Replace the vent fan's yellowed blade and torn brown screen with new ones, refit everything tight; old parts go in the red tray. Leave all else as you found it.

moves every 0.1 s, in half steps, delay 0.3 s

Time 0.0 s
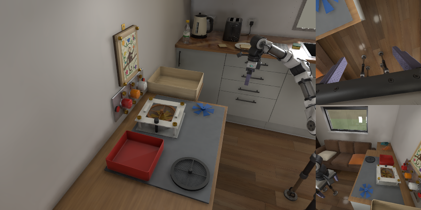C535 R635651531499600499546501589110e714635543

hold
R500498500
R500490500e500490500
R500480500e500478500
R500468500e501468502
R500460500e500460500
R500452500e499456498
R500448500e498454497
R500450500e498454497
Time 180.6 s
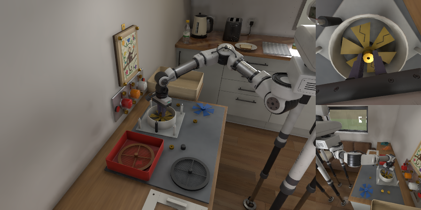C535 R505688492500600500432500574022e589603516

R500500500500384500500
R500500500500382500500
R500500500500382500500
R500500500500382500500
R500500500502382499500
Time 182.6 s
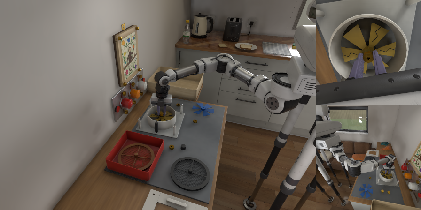C535 R505688492500600500600500494022e590618521

R500498500500382500500
R500498500502382499500
R500498500502382499500
R500498500500406500500
R500498500500452500500
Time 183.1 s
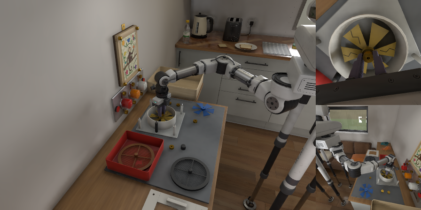C535 R505688492500600500554500584022e590621522

R500498500500486500500
hold
hold
R500498500500500500510
R500498500500500500508
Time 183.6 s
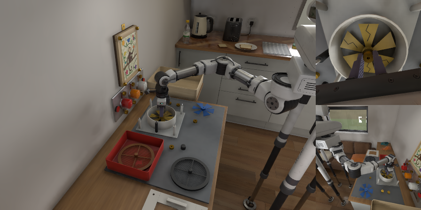C535 R505688492500600499504501600022e590622522

hold
hold
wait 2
R500502500500526500500
R500500500500570500500
R500500500500604500500
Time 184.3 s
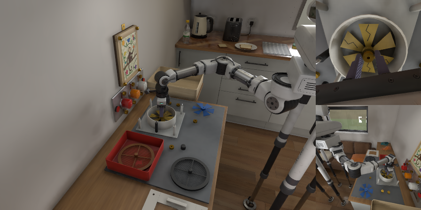C535 R505687492500600499504501600030e590622522

R500500500500616500500
R500500500500618500500
R500500500500618500500
R500500500500618500500
R500500500500618500500e503498500
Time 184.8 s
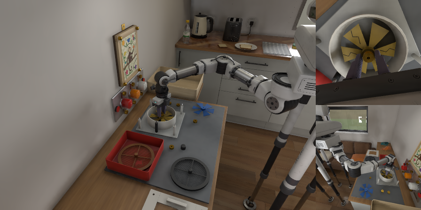C535 R505687492500600500570500571030e590620522

R500500500501618502500
R500500500501618502500
R500500500498618501500
R500500500498618501500
R500500500500618500500
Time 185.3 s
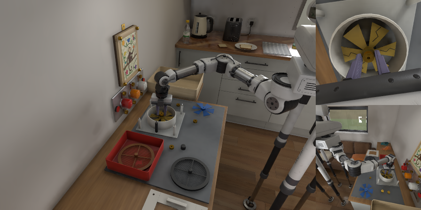C535 R505688492500600501596500474030e590619521

R500500500500618500500
R500500500500618500500
R500500500500618500500
R500500500500618500500
R500500500501618502500
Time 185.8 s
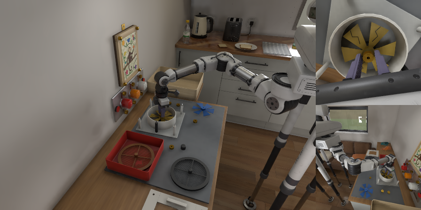C535 R505688492500600500524500403030e590616521

R500498500501618502500
R500500497498618501500
R500500500498618501500
R500500500500618500500
R500500500500618500500
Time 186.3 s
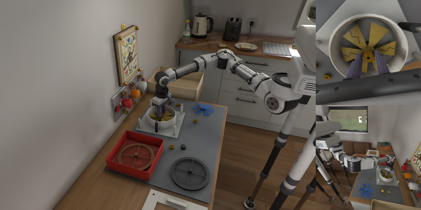C535 R505687492500600500427500431030e590611519

R500500500500618500500
R500500500500618500500e498486494
R500500500500618500500
R500500500500592500500
R500500500500548500500
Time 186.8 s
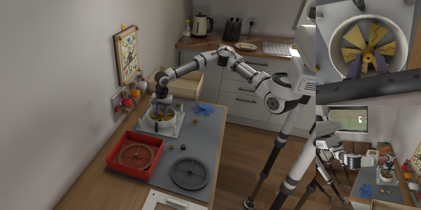C535 R505687492500600500404500530030e589606518

hold
R500500500
hold
R500500500500500500470
R500500500
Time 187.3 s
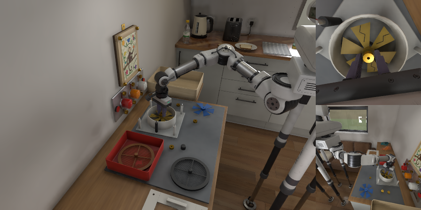C535 R505687492500600500432500574030e589604516

hold
hold
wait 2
R500500500500474500500
R500500500500430500500
R500500500500396500500
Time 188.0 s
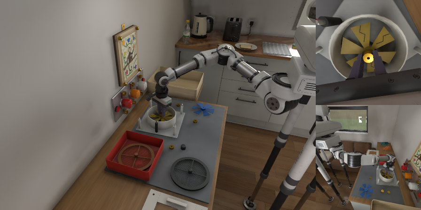C535 R505687492500600500433500574022e589604517

R500500500500384500500
R500500500500382500500
R500500500500382500500
R500500500500382500500
R500500500500382500500
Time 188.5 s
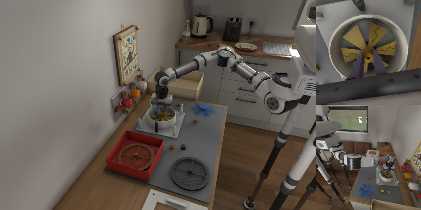C535 R505687492500600500400500509022e589607518

R500500500502382499500
R498500501502380499500
R498500501502380499500
R498500501502382499500
R498498501502382499500
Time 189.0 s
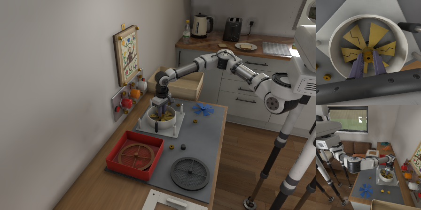C535 R505687492500600500443500418022e590612520

R498498501502382499500
R498498501502382499500
R498498501502382499500
R498498501500382500500
R500498500500382500500
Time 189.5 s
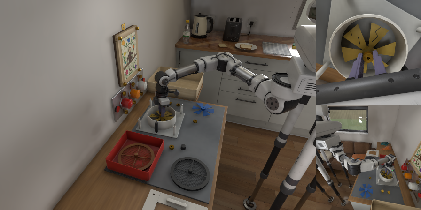C535 R505687492500600500544500410022e590616521

R500498500500382500500
R500498500500382500500
R500498500502382499500
R500498500502382499500
R500498500500382500500
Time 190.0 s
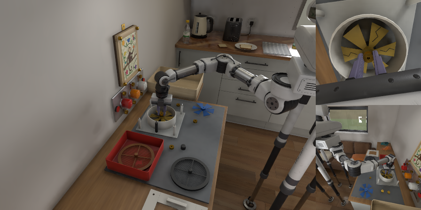C535 R505687492500600500600500494022e590619521

R500498500500382500500
R500498500500382500500
R500498500500382500500
R500498500502406499500
R500498500500452500500
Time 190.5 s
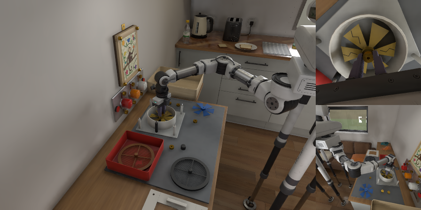C535 R505687492500600500554500584022e590621522

R500498500500486500500
hold
hold
R500498500500500500510
R500498500500500500508
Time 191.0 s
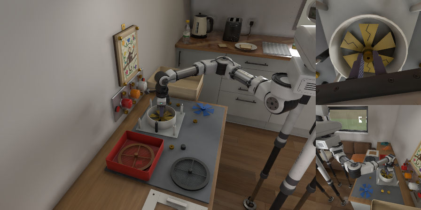C535 R505687492500600500504500600022e590622522

hold
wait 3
R500502500500524500500
R500502500500566500500
R500500500500598500500
R500500500500608500500
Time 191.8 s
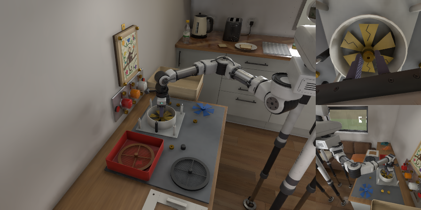C535 R505687492500600500504500600030e590622522

R500500500500608500500
R500500500501610502500
R500498500501610502500
R500500500498610501500
R500500500498610501500
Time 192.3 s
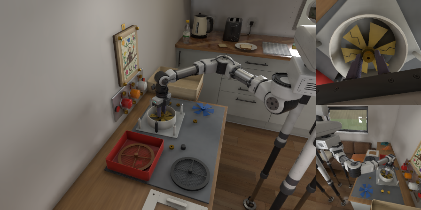C535 R505687492500600500573500568030e590620521

R501500502500610500500
R500500500500608500500
R500500500500608500500e500500500
R500500500498610501500
R500500500498610501500
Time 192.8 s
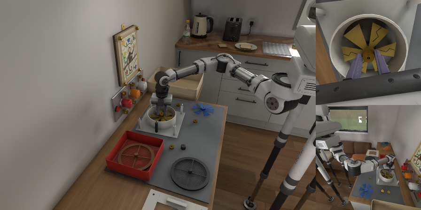C535 R505687492500600500597500476030e590618521

R500500500500610500500
R500500500500610500500
R500500500500586500500
R500500500500544500500
hold
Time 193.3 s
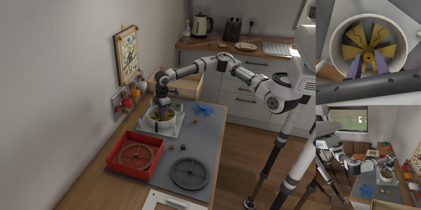C535 R505687492500600500534500406030e590616521

hold
hold
R500500500500500500470
hold
hold
hold
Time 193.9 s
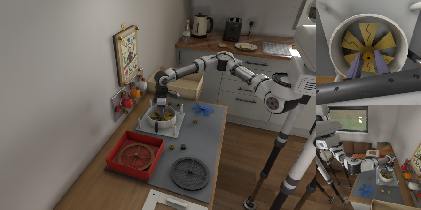C535 R505687492500600500496500400030e590615520

hold
hold
R500500500500476500500
R500500500501434502500
R500500500501402502500
R500500500500392500500
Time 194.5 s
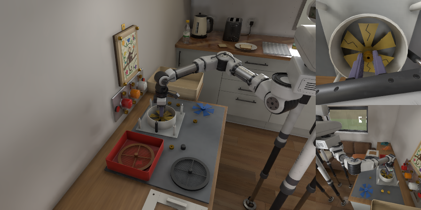C535 R505687492500600500496500400022e590615520

R500498500502392499500
R500498500502392499500
R500498500500390500500
R500498500500390500500
R500498500502390499500
